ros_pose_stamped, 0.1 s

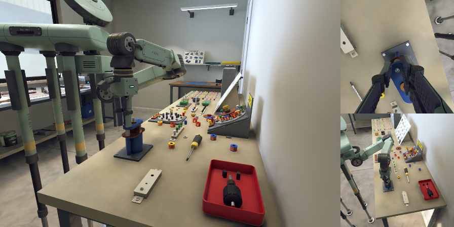R 376 -364 138, 0 0 -100, -72 69 0, 20. Base. Camera 509 -975 331, 3 96 -26, 100 -3 1
pose: {position: {x: 0.3763, y: -0.3642, z: 0.1383}, orientation: {x: 0.391, y: -0.921, z: 0.001, w: 0.002}}
gripper: {position: 0.0202}
base: {forward: 0.0000, left: 0.0000, turn_left: 0.000}

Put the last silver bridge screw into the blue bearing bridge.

pose: {position: {x: 0.3763, y: -0.3642, z: 0.1423}, orientation: {x: 0.391, y: -0.921, z: 0.001, w: 0.002}}
